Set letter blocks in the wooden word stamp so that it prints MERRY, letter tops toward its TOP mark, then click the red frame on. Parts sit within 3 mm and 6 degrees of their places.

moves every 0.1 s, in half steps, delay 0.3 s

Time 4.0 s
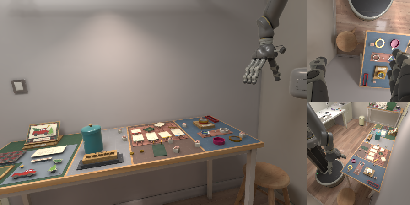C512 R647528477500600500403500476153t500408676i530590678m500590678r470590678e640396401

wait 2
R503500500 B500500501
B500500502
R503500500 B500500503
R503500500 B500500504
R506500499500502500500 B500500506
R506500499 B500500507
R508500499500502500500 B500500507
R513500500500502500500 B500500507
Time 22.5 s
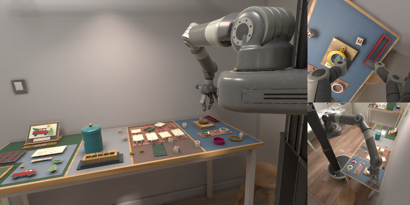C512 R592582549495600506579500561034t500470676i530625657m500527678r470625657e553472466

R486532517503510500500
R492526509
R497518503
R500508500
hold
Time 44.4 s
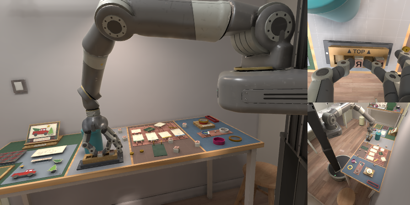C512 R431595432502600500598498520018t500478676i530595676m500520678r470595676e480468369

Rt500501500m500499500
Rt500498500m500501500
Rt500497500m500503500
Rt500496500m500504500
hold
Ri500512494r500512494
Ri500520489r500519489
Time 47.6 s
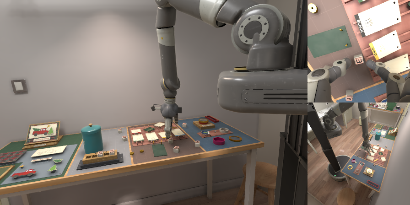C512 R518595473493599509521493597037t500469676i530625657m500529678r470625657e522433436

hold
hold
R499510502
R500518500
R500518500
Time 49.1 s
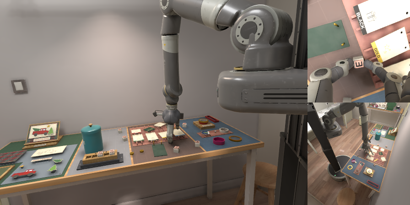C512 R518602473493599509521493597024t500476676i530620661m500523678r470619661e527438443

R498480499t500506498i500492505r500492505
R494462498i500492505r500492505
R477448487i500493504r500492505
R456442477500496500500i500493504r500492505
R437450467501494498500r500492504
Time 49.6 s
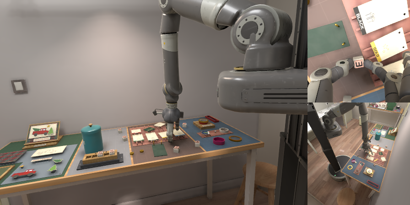C512 R518599473493599509521493597024t500476676i530607670m500523678r470607669e526436441

R422464460501494498500
R412476456500492500500i500497501
R410484455500492500500
R411490453500494500500i500497501r500498501
R410492452500494500500i500497501
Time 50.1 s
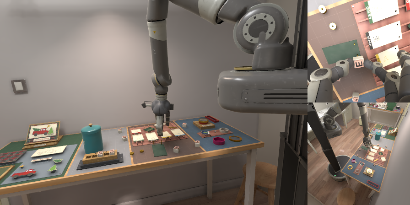C512 R502586465492599509517492598024t500476676i530600674m500523678r470596676e513428421

R409492454500492500500
R410492455500492500500
R411492453500492500500
R411494453500492500500
R410494455502492501500
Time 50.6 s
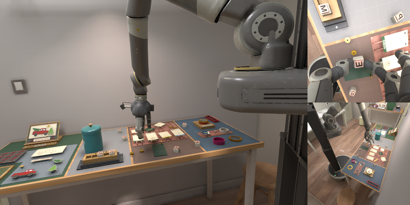C512 R477584452492599508510493599024t500476676i530595676m500523678r470595676e499430400

R412496456502494501500
R415500456500494500500
R420506458500494500500
R434514467500494503500
R451520475
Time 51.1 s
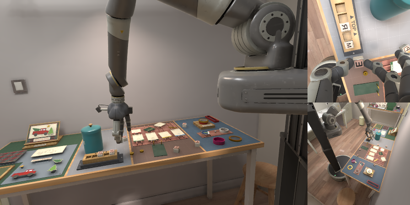C512 R452582440491599508504492600024t500476676i530595676m500523678r470594676e491436382

R472526487e485534487
R490526497500500500500e488526496
R498516499
hold
hold
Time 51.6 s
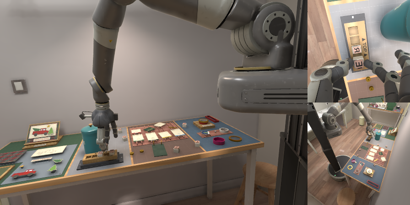C512 R438587432491599508500492600024t500476676i530595676m500523678r470594676e486446374

R502508501
R502516501500498500500
R502518501
R502514501
R500512500
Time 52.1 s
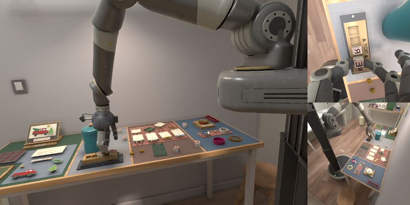C512 R438590433491599508500492600024t500476676i530595676m500523678r470594676e485447375

R500512500
R500510500
R500508500
hold
R500502500
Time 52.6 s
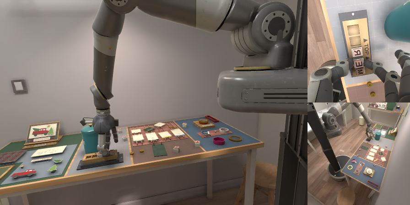C512 R438594433491599508500492600024t500476676i530595676m500523678r470594676e484450376

hold
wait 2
Rt500503499m500495499
Rt500501500m500499500
Rt500498500m500501500
Rt500497500m500503500
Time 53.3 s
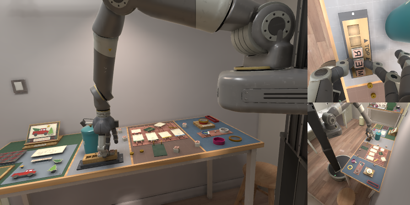C512 R438595433491599508500492600024t500476676i530595676m500523678r470594676e484451377

Rt500497500
hold
Rt500498500i500513493r500514493
Ri500517491r500517491
R502490501t500496500i500517490m500503500r500517490
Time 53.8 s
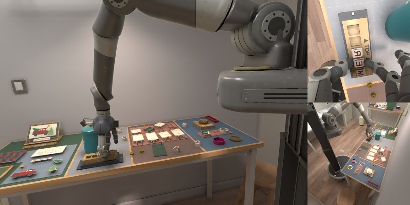C512 R438595433491599508500492600030t500473676i530595676m500526678r470594676e484451377

R506472502t500497500i500515489r500515490
R529462506498496499500i500513490r500513490
R564470513500488497500r500510492
R590482522500478497500t500501500i500506496m500498500
R603490525497470497500m500498500
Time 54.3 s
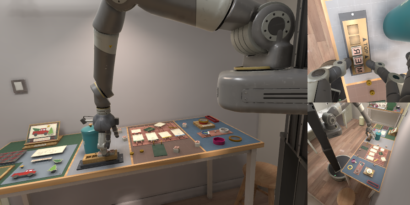C512 R439591433491599508499492600036t500469676i530617663m500528678r470617664e485449376

R606496525497466497500r500501499
R606500525498466496500
R606502525498466496500i500502498
R605504524497466495500
R605504526498466496500r500502498
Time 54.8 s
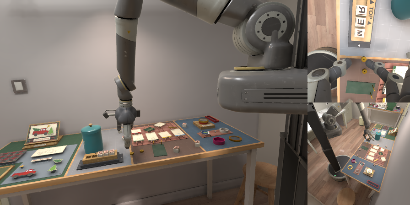C512 R466587439491600505474493596034t500470676i530623659m500527678r470624658e495433392

R606504525498466496500
R606502525498466496500
R606504525499466494500
R605504524499466494500
R605504524498466496500
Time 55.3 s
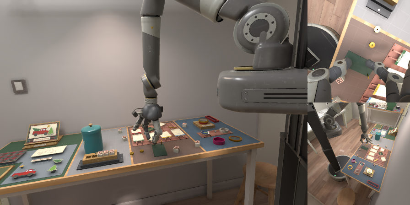C512 R495588446494600501443496582034t500470676i530623659m500527678r470623659e512425417

R606504525500466497500
R606504525501466496500
R605506524501466496500
R600510523501468496500
R593516522503472497500
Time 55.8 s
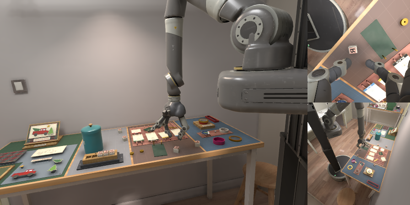C512 R525589453497600500419498558034t500470676i530623659m500527678r470623659e533423435

R579522518501480498500
R555526511500490497500
R528530507501496498500
R510526500
hold
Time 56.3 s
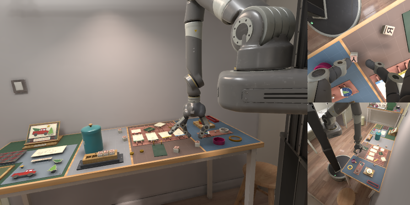C512 R550593458499600500406499535034t500470676i530623659m500527678r470623659e553425447

hold
hold
hold
R500510500498500499500
R501518498
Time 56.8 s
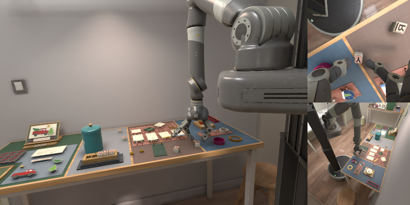C512 R552597458500600501406499534034t500470676i530623659m500527678r470623659e556430451

R500520500
R500516500t500505500i500502498m500495500r500502498
R498510499t500512500m500488500
R498506499t500509500m500492500
R500504500t500504499i500501499m500494498r500501499
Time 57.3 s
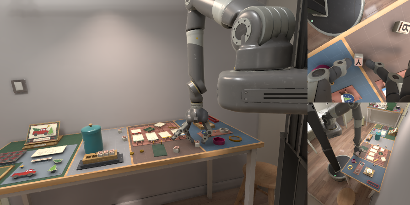C512 R553601458500600500406500534034t500470676i530623659m500527678r470623659e555433453

Rt500505498i500497502m500491496r500497502
Ri500493506r500493506
Rt500506498i500492506m500490497r500492506
Ri500494504m500491497r500494504
Ri500495503r500495503
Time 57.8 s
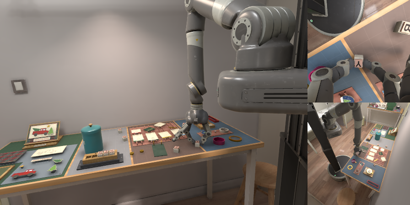C512 R552602458500600500406500534019t500478676i530618663m500519678r470618663e555434454

R500498500i500493504r500493504
R500482500i500492505r500492505
R494462498i500492505r500492505
R474446491500498500500
R450442488498496499500
R426454483498492499500
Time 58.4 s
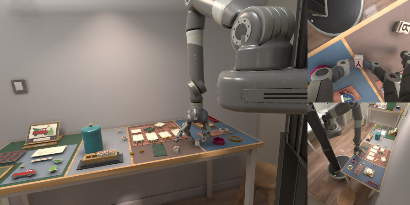C512 R552599458500600500406500534019t500478676i530604672m500519678r470604672e555433453

R410468481500488500500
R403480480500488500500e419488444
R401488479500488500500e419496444
R398494476499488502500
R400496477499488502500
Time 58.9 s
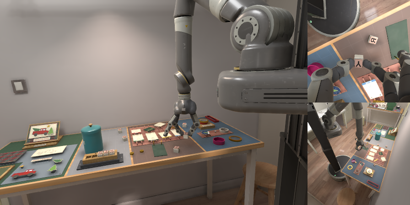C512 R534587454500600500404500527019t500478676i530601674m500519678r470601674e542421439

R402496477500486500500
R402496477500488500500
R400496477500488500500
R401496479500488500500
R400498477500488500500
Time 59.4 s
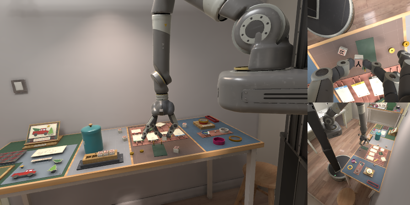C512 R506585448500600500401500515019t500478676i530601674m500519678r470600674e521422424

R400498477499488502500
R401496479500488503500
R401496479502488501500e458524453
R400496477500488500500e459528456
R400496477500486500500e464532465
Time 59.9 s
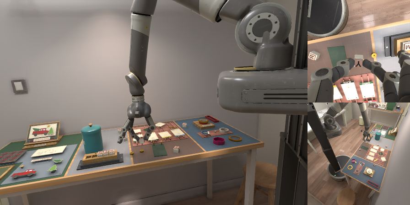C512 R478585442500600499400500504019t500478676i530601674m500519678r470600674e507426410

R403496480499488502500e468532469
R403496480500488503500e469536472
R401498476502488501500e469540478
R401500476500488500500e470546483
R404504478499488502500
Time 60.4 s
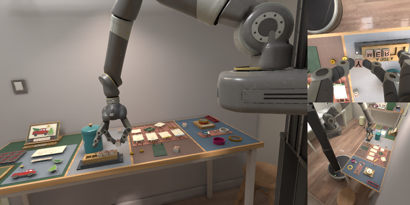C512 R450584436501600499400500492019t500478676i530601674m500519678r470600674e496434399

R410508481500490503500
R426516483500494503500
R445524486500496503500
R471528494
R490526500
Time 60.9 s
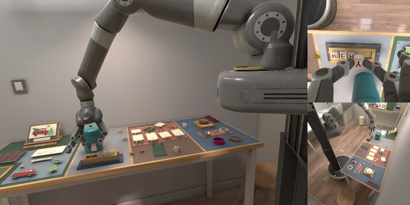C512 R422585429501600499402501481019t500478676i530601674m500519678r470600674e486451394

R499516502
R500504500500500500500
hold
hold
R502504501504498501500
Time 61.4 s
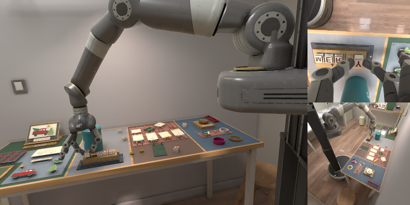C512 R418591429500600499402500480019t500478676i530601674m500519678r470600674e484458394

R502506501507498501500
R500504500507500501500
R500504500503500500500
R502508501
R502512501
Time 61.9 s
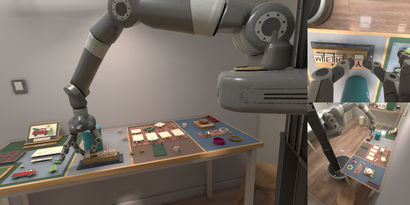C512 R418592429500600503402501480019t500478676i530601674m500519678r470600674e484458392

R500512500
R500510500
R500508500
hold
hold
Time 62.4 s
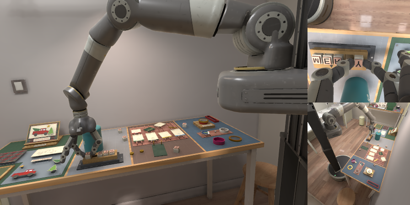C512 R418594429501600503402501480018t500478676i530601674m500519678r470600674e483459392

Rm500492498
Rt500503499m500497499
Rt500499500m500501500
Rt500498500m500502500
Rt500497500m500503500
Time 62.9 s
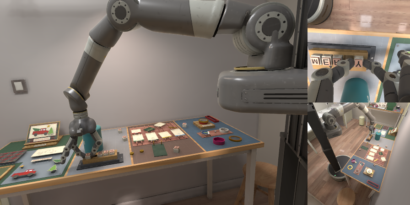C512 R418595429500600503402501480019t500478676i530601674m500519678r470600674e483460392

Rt500496500m500503500
Rt500497500
hold
hold
R502488501t500499500m500501500
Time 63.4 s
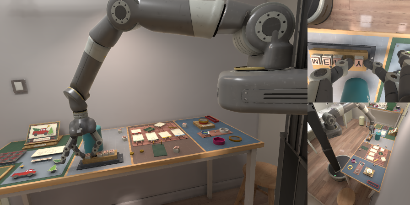C512 R418595429500600503402501480026t500474676i530601674m500523678r470600674e483460392

R506470502
R529464506i500511493m500502500r500511493
R562472509t500499500i500517489r500517488
R584482514500502500500t500496500i500518487m500504500r500518487
R595490516500506500500i500511491m500504500r500513490
R600498517500516500500i500505496r500509493e527450512
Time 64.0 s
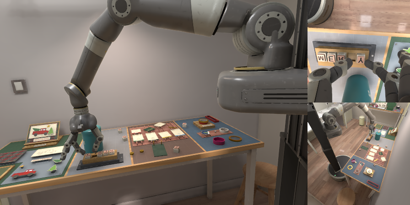C512 R421590429500600503402501479029t500473676i530603673m500525678r470603673e485454392

R600500517497526500500i500507494e525458513
R600502517497532500500i500509492e528462520
R600504517499534502500i500505496r500501499
R598504516499532502500i500505496
R598502516499532502500i500502498
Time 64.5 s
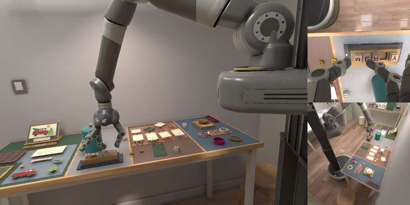C512 R447587434499600503400499491037t500469676i530619662m500529678r470624658e493438396

R600502517499532502500i500501499
R600504517499532502500
R600504517499532502500i500503497
R598504516499532502500
R598504516500532503500
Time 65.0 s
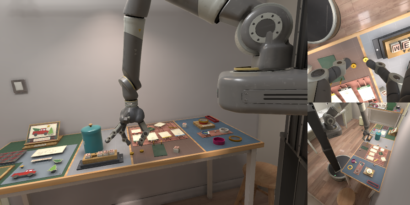C512 R475588438497600502403497523037t500469676i530623659m500529678r470624657e503429406

R600506517502532501500
R598508516502532501500
R594512515500530503500
R581518515499524502500
R565524512499518502500
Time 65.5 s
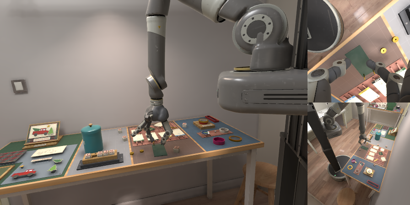C512 R502589443496600504415494552037t500469676i530623659m500529678r470625657e518424423

R542528506500510500500
R522528502
R506520499
hold
hold
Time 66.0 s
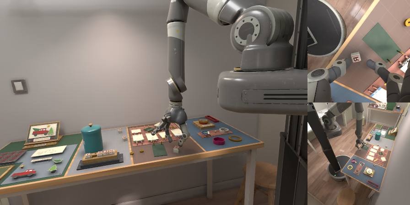C512 R522595446495600505428493569037t500469676i530623659m500529678r470625657e536428441

hold
hold
R500510500500502500500
R500520500
R500520500
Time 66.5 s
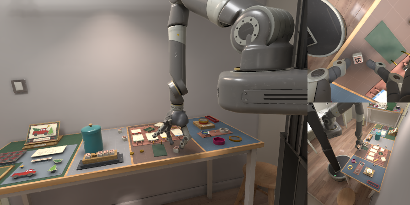C512 R523597446495600505427493569037t500469676i530623659m500529678r470625657e536430444

R500516500t500505500i500502498m500495500
R501510498t500512500m500488500
R500506500t500512500m500488500
R499504502t500502499m500498499
Rt500502498i500501499m500494497r500497503
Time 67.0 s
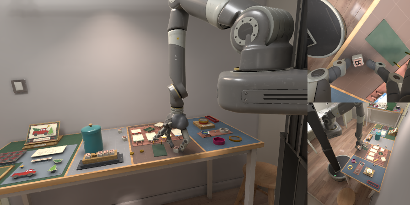C512 R523602446495600505428493569033t500471676i530622659m500527678r470625657e536435447

Rt500504498i500496503m500490496r500493506
Ri500492506m500491497r500493506
Ri500492506m500491497r500492506
Rt500505498i500495503r500492506
R500498500i500499501r500492506
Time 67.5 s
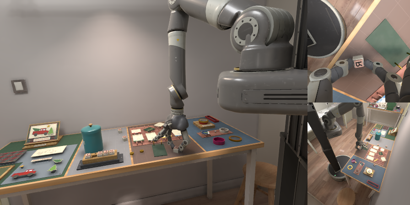C512 R523602446495600505428493569024t500475676i530617664m500523678r470620661e536435447

R498480499i500501499r500492505
R494458498500498500500t500505499r500492505
R477446494500484500500i500502499r500492505
R454444493500466500500r500492504
R438454491500454500500
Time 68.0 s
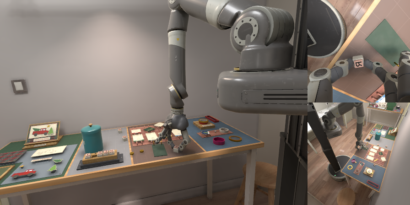C512 R523601446495600505428493569024t500475675i530606671m500522678r470610669e536433446

R431468490500450500500
R426480489500448500500r500495502
R425486488498446499500
R425490488500446500500
R425492488500448500500
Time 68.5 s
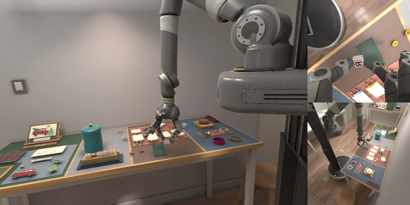C512 R510588444493600503410492542024t500475676i530606672m500522678r470599674e528421430

R425494488500448500500e463508470
R424494489500448500500
R424494489500448500500
R424494489499448502500
R425496488500448503500
